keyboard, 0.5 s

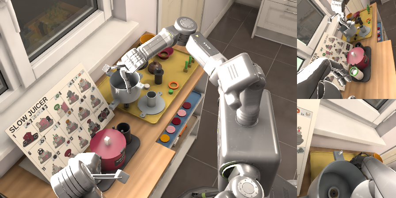R -101 971 995, 0 100 0, -34 0 94, 96, tips 15 -25 117, 22 118 117, 4 117 120, -13 113 118, -28 108 100. L -147 805 430, 0 100 0, 7 0 -100, 30, tips 15 -25 124, 24 -69 125, 6 -69 125, -10 -40 66, -21 -39 60. Base. Camera 1957, 0 74 68, 100 0 0

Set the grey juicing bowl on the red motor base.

R> a21 r30 s109 x1 thumb 1 0 0 index -1 -1 0 ring 0 -2 1 L> s1
